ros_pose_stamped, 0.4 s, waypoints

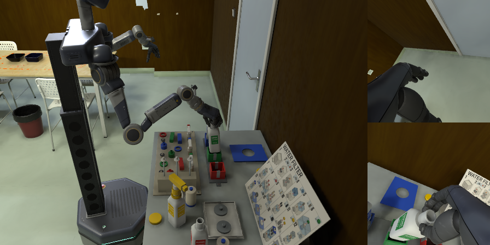R 564 -319 231, 17 9 -98, 90 -43 12, 18, tips 16 30 124, 24 64 126, 6 63 125, -10 43 56, -22 42 51. L 412 500 313, 0 0 -100, -79 -62 0, 96, tips 15 12 123, 21 -106 124, 4 -106 125, -13 -107 122, -28 -104 102. Base. Camera 104 -1419 986, 23 82 -53, 96 -27 0
right_pose: {position: {x: 0.5643, y: -0.3189, z: 0.2309}, orientation: {x: 0.839, y: 0.535, z: 0.098, w: 0.006}}
right_gripper: {position: 0.0183}
right_thumb: {thumb_x: 0.0157, thumb_y: 0.0299, thumb_z: 0.1241}
right_index: {index_x: 0.0243, index_y: 0.0636, index_z: 0.1255}
right_middle: {middle_x: 0.0065, middle_y: 0.0629, middle_z: 0.1254}
right_ring: {ring_x: -0.0098, ring_y: 0.0426, ring_z: 0.0558}
right_little: {little_x: -0.0220, little_y: 0.0417, little_z: 0.0512}
left_pose: {position: {x: 0.4117, y: 0.4996, z: 0.3132}, orientation: {x: 0.899, y: -0.437, z: -0.001, w: 0.000}}
left_gripper: {position: 0.0960}
left_thumb: {thumb_x: 0.0151, thumb_y: 0.0120, thumb_z: 0.1231}
left_index: {index_x: 0.0211, index_y: -0.1057, index_z: 0.1242}
left_middle: {middle_x: 0.0040, middle_y: -0.1062, middle_z: 0.1253}
left_ring: {ring_x: -0.0125, ring_y: -0.1069, ring_z: 0.1215}
left_little: {little_x: -0.0281, little_y: -0.1044, little_z: 0.1022}
base: {forward: 0.0000, left: 0.0000, turn_left: 0.000}

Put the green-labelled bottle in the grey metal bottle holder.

right_pose: {position: {x: 0.5594, y: -0.3218, z: 0.2211}, orientation: {x: 0.840, y: 0.536, z: 0.089, w: 0.007}}
right_gripper: {position: 0.0028}
right_thumb: {thumb_x: 0.0174, thumb_y: 0.0483, thumb_z: 0.1181}
right_index: {index_x: 0.0226, index_y: 0.0551, index_z: 0.1224}
right_middle: {middle_x: 0.0057, middle_y: 0.0534, middle_z: 0.1212}
right_ring: {ring_x: -0.0099, ring_y: 0.0424, ring_z: 0.0558}
right_little: {little_x: -0.0214, little_y: 0.0412, little_z: 0.0517}
left_pose: {position: {x: 0.4118, y: 0.4996, z: 0.3132}, orientation: {x: 0.899, y: -0.437, z: -0.001, w: 0.000}}
base: {forward: 0.0000, left: -0.0001, turn_left: 0.000}
